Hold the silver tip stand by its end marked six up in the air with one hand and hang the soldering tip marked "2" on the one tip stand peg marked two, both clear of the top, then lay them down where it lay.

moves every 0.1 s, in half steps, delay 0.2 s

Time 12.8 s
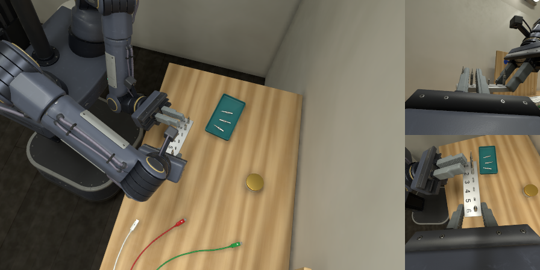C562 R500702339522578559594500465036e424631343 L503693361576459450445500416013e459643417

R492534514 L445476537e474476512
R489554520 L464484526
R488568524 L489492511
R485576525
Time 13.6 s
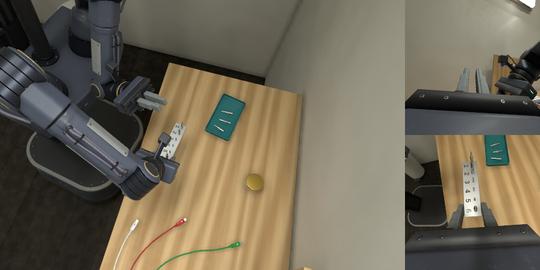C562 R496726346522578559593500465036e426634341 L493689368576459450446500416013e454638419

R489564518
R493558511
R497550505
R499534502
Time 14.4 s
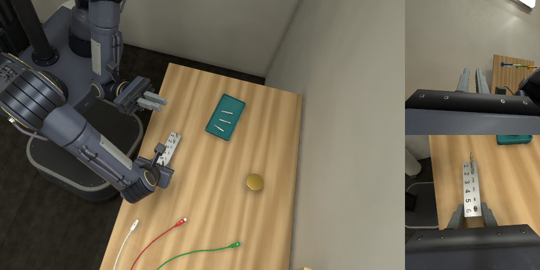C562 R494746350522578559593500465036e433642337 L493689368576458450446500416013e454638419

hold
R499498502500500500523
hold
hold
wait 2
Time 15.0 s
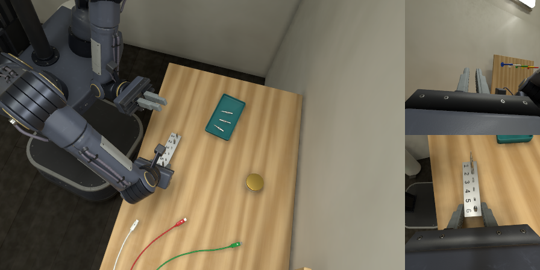C562 R494747350523578559593500464037e433643336 L493689368576458450446500416013e454638419

hold
R498496501
R492476490
R489452479
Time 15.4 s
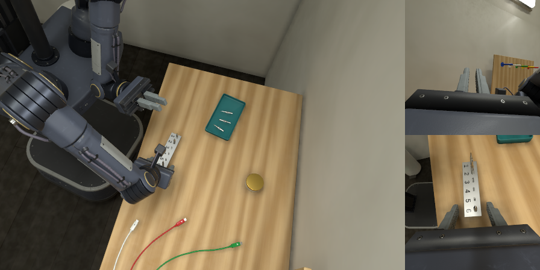C562 R494747350523577559593500464059e433643336 L493689368576458450446500416013e454638419

R487426470
R487408470
R485400469
R487400472
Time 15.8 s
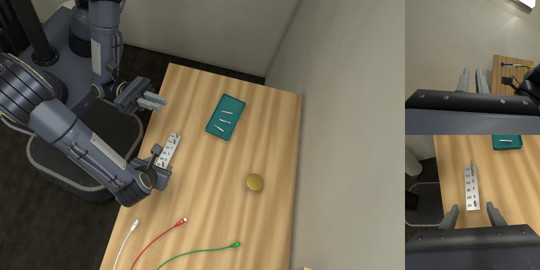C562 R492733344523578559593500464059e426636338 L493689368576458450446500416013e454638419

R490438483
hold
hold
hold
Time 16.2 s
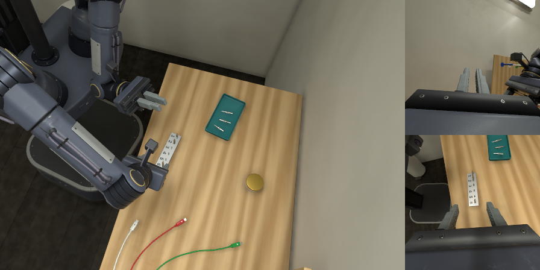C562 R490719339523578559593500464059e421631340 L493689368576458450446500416013e454638419

R499498504
hold
hold
hold
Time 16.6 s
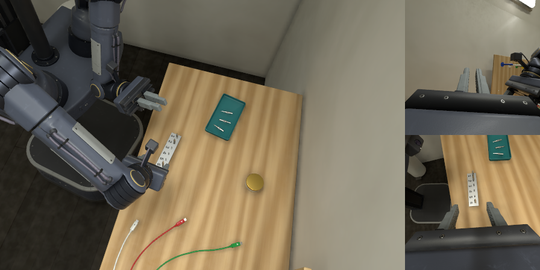C562 R490719339523578559593500464059e421632340 L493689368576458450446500416013e454638419

hold
hold
hold
hold
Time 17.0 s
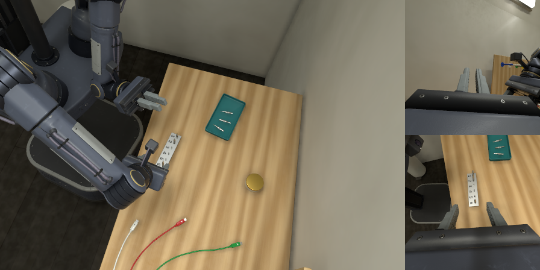C562 R490719339523578559593500464059e421632340 L493689368576458450446500416013e454638419

done
